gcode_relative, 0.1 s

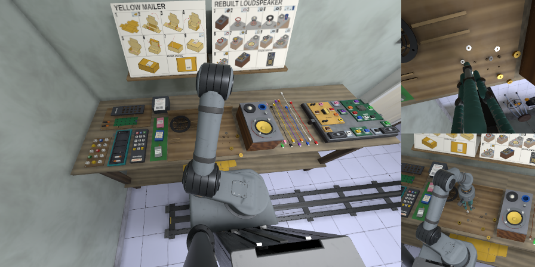R 459 51 911, -1 0 -100, 50 -87 0, 26. Base. Camera 9 163 1614, 52 -5 -85, -10 -100 0

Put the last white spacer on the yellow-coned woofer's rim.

G91 G1 X1.2 Y2.7 Z-6.6
